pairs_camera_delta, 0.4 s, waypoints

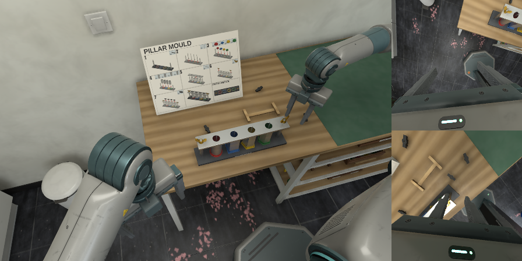R 377 -52 918, 4 56 83, 77 51 -38, 50. L -93 188 562, 5 55 83, 79 -53 31, 128. Base. Camera 897, -5 -55 -83

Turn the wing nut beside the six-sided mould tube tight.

R: position x=+3 y=+27 z=-18 rotation rx=-0.5 ry=-7.1 rz=-11.2 grip=-1 | L: position x=+0 y=+0 z=+0 | base forward=+0 left=+0 turn_left=+0.0
